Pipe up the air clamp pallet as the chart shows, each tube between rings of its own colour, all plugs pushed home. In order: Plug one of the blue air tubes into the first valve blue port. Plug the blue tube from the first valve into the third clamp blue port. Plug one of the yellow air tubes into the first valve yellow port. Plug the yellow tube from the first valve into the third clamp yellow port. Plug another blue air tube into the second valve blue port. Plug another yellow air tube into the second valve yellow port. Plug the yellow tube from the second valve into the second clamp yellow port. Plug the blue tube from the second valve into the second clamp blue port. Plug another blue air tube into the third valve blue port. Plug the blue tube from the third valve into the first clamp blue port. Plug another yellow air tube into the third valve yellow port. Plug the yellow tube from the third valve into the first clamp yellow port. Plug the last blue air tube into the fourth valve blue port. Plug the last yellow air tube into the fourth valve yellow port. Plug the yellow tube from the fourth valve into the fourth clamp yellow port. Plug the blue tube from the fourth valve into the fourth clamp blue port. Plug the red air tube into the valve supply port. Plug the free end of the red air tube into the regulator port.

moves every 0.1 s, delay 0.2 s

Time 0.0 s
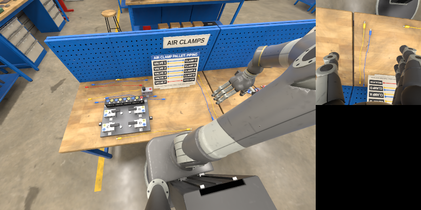C559 R611643356500600500402500481152t500408676i530590678m500590678r470590678e565527282

hold
Ri500503499r500503499
Ri500513494r500513494
Ri500520490r500520490
Ri500528483r500528483
Ri500522485r500522485
Ri500512491r500512491
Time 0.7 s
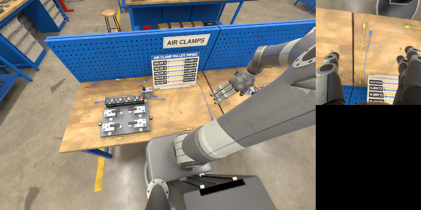C559 R611643356500600500402500481152t500408676i530610668m500590678r470610668e565527282

Ri500506495r500506495
Ri500503497r500503497
Rt500501500m500499500
R500499500t500509500i500502498m500491500r500502498
R500497500t500512500m500488500
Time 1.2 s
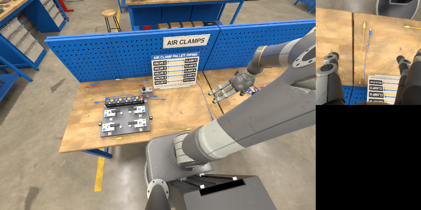C559 R611643356500600500402500481152t500408676i530622660m500590678r470622660e565527282

R500496500t500511499m500489499
Rt500509499m500490499
Rt500508500m500489500
Rt500507500m500488500
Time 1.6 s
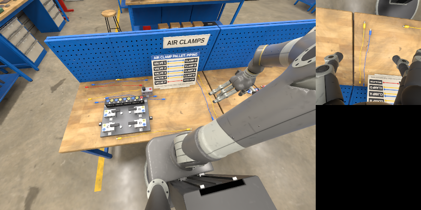C559 R611642356500600500402500481131t500421676i530622660m500575678r470622660e565527282

Rt500507500m500488500
R500498500t500507500m500488500
R500492500t500507500m500488500e500492500
R500484500t500508499m500488500e500483500
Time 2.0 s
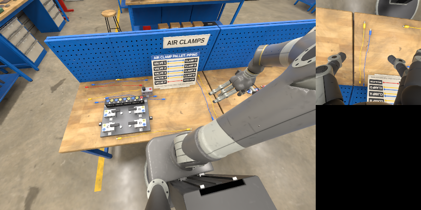C559 R611642356500600500402500481109t500429676i530622660m500561678r470622660e565527282

R500479500t500509500m500488498e500479500
R500479500t500509500m500488493e500479500
R500482500t500510500m500488487e501480500
R500490500t500510500m500487485e502488500
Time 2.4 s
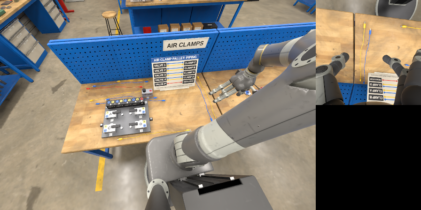C559 R611641356500600500402500481085t500438676i530622660m500545676r470622660e564527282

Rt500510500m500489489
Rt500509498m500490494
R499499500t500511491m500491498
Rt500512487m500494500
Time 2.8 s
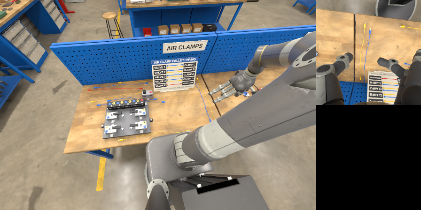C559 R611642356500600500402500481059t500448676i530622660m500530661r470622660e565527282

Rt500512484m500496500
Rt500511489 B500500501
Rt500509494 B499500506
Rt500507498 B498500515
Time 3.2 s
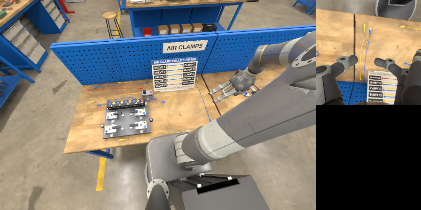C559 R611642356500600500402500481037t500464660i530622660m500524660r470622660e565527282

Rt500506500 B496500524
Rt500505501 B495500532
Rt500505500i500502498m500496499r500502498 B494500540
R499500501t500501500i500503497m500499500r500503497 B493500547
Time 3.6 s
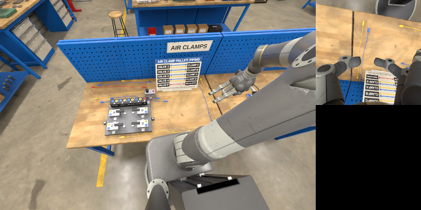C559 R611642356500600500402500481029t500472658i530622660m500524660r470622660e565527282

Rt500502499i500502498m500495498r500502498 B491500554
Rt500501500i500505496m500501500r500505496 B490499560
B490499566
Ri500503497m500503501r500503497 B489499570
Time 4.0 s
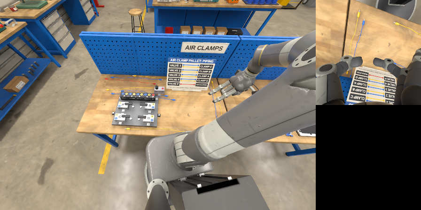C559 R611642357500600500402500481023t500474657i530622660m500521659r470622660e565527282

B489499573
B488499576
B488499579
B487499580
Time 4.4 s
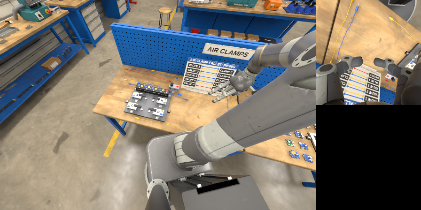C559 R611642357500600500402500481025t500475658i530625657m500523660r470625657e565527282

R499500500 B487499580
B487499580
B488499578
B489499575
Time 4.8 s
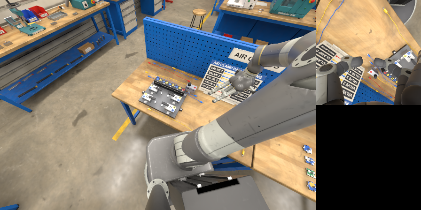C559 R610642357500600500402500481026t500475658i530625657m500523660r470625657e565527282

B489499572
B489499568
B490499562
B491499556
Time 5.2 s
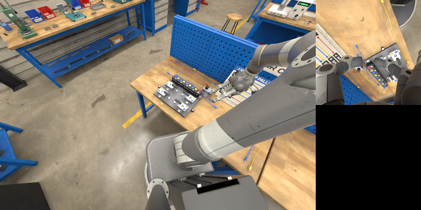C559 R610642357500600500402500480026t500475658i530625657m500523660r470625657e565527282

R501500500 B492499550
B494499543
B495499536
B496499528
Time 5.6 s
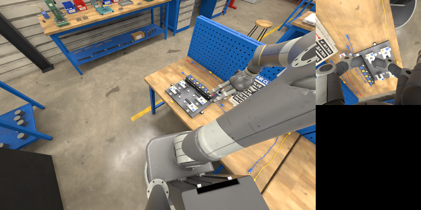C559 R611642356500600500402500481026t500475658i530625657m500523660r470625657e565527282

B497499520
R501500499 B498500511
B501500504
B509500503
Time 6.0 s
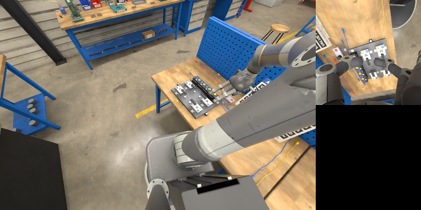C559 R611642356500600500402500481026t500475658i530625657m500523660r470625657e565527282

R500500501 B520500507
B531500512
B541500517
B549501520
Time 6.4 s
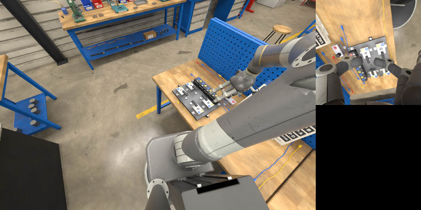C559 R611642356500600500402500480026t500475658i530625657m500523660r470625657e565527282

B556501522
R499500501 B561501522
B564501523
B564502524
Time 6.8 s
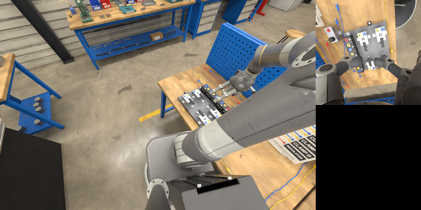C559 R611642356500600500402500481026t500475658i530625657m500523660r470625657e565527282

B563502523
B560501520
B554501517
B546501516
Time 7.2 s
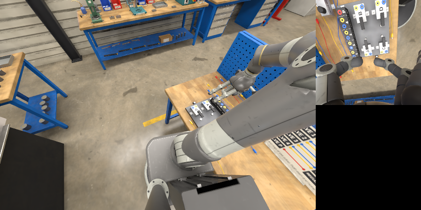C559 R611642356500600500402500480026t500475658i530625657m500523660r470625657e565527281

B537501513
B527501509
B516501505
B506501499
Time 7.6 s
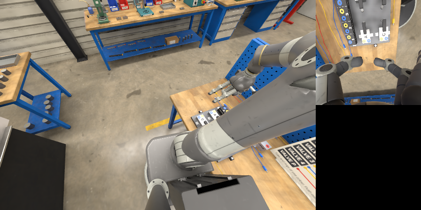C559 R611642356500600500402500481026t500475658i530625657m500523660r470625657e565527281

B501501492
B501501484
B503500475
R500500501 B505500466
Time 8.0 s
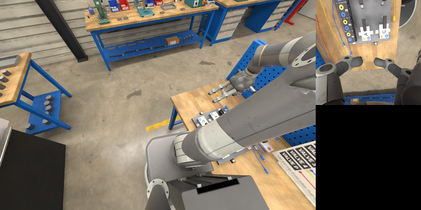C559 R611642356500600500402500481026t500475658i530625657m500523660r470625657e565527282

R501500500 B506500458
R501500499 B506500451
B507500445
B508500439
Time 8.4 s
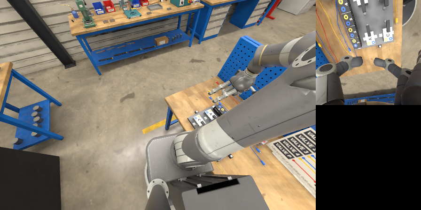C559 R611642356500600500402500481026t500475658i530625657m500523660r470625657e565527282

R500500500 B509500433
B510500428
R501500499 B510500424
B510500421
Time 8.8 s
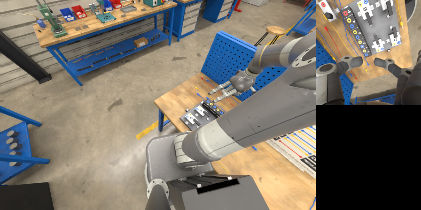C559 R611642356500600500402500481026t500475658i530625657m500523660r470625657e565527282

B511500419
B511500418
B511500418
B511500420
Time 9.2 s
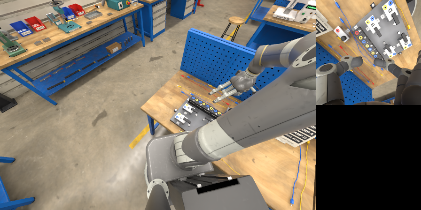C559 R611642356500600500402500481026t500475658i530625657m500523660r470625657e565527281

B511500423
B510500427
B509500431
B508500436
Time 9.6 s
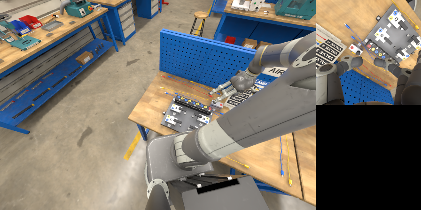C559 R611642356500600500402500481026t500475658i530625657m500523660r470625657e565527281

B508500443
B507500450
R499500501 B506500457
B505500466
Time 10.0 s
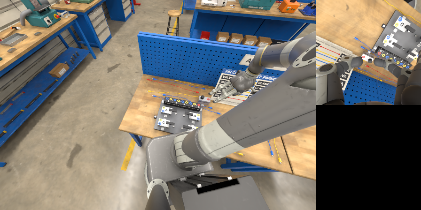C559 R611642356500600500402500481026t500475658i530625657m500523660r470625657e565527281

B504500476
B502500485
R499499501
R499499500
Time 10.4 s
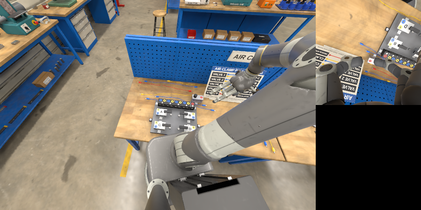C559 R611642356500600500402500481026t500475658i530625657m500523660r470625657e565527281

hold
hold
hold
hold
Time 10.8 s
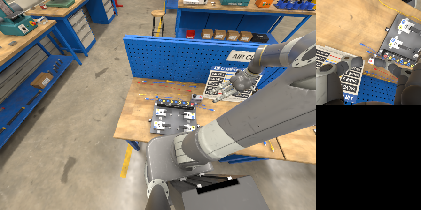C559 R611642356500600500402500481026t500475658i530625657m500523660r470625657e565527282

R494503502499499501500
R486508505498497502500
R476514509497495503500
R468519513496493505500
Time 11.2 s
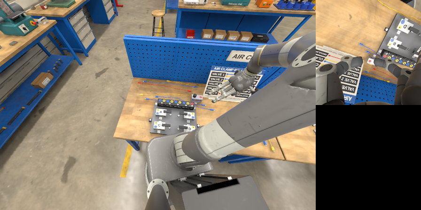C559 R608644357499600499402498478026t500475658i530625657m500523660r470625657e566528283

R460523517496492507500
R454526520495491508500
R451527521495490507500
R449527522495490506500
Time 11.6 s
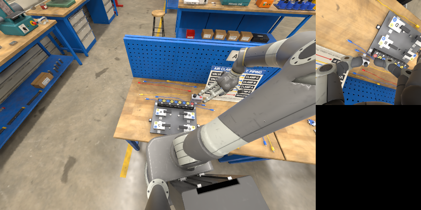C559 R590654364490599491406487467026t500475658i530625657m500523660r470625657e573532291

R448525522496490505500
R448524522496490503500
R448523522497491502500
R447522522499491501500e501519536
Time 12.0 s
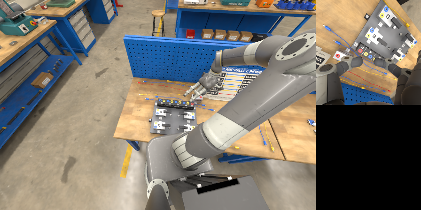C559 R567665373485597481414478455026t500475658i530625657m500523660r470625657e577540306

R447522520500490501500e497519535
R446522518500489501500
R445522517501488500500
R445522517502487500500
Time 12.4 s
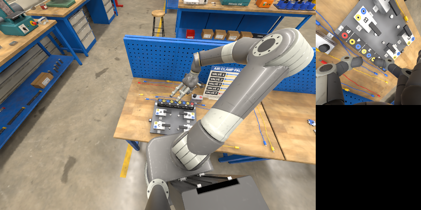C559 R544675382487596477422476442026t500475658i530625657m500523660r470625657e575549323

R445522516504486500500
R446522516505485501500
R445522515506483501500
R446523516508482502500
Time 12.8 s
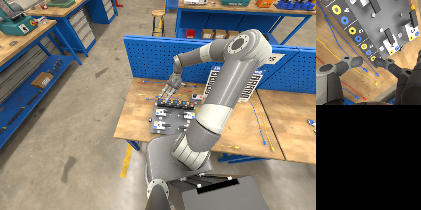C559 R519685389492597478436478426026t500475658i530625657m500523660r470625657e565557338

R447524515508482503500
R448526513508482504500e480523523
R450530512509483506500
R453532511509484508500
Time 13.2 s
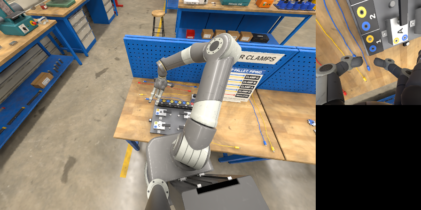C559 R495696396494599487460485409026t500475658i530625657m500523660r470625657e554566350

R460529510508485509500
R468524509507488509500
R477517508505492507500
R486511505504495505500
